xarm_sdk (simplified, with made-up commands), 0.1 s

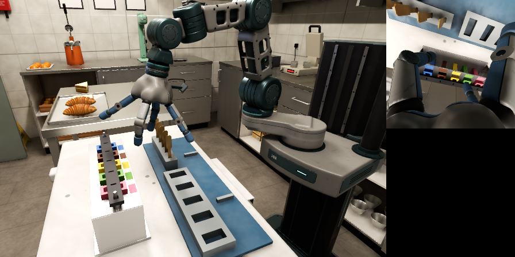R 585 -139 1025, 25 -4 -97, 60 79 13, 96, tips 0 -56 158, 124 0 138, 0 60 158, -124 0 139. Base. Camera 776 420 1297, -48 -77 -41, -85 53 0
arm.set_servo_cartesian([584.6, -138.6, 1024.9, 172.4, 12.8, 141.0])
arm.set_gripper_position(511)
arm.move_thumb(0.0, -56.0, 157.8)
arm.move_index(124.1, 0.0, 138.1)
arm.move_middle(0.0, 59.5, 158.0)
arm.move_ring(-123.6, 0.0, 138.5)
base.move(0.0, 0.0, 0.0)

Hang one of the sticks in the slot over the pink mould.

arm.set_servo_cartesian([571.1, -143.1, 1024.0, 172.0, 17.2, 145.9])
arm.set_gripper_position(401)
arm.move_thumb(0.0, -44.0, 157.8)
arm.move_index(124.5, 0.0, 137.7)
arm.move_middle(0.0, 48.5, 158.0)
arm.move_ring(-123.9, 0.0, 138.2)
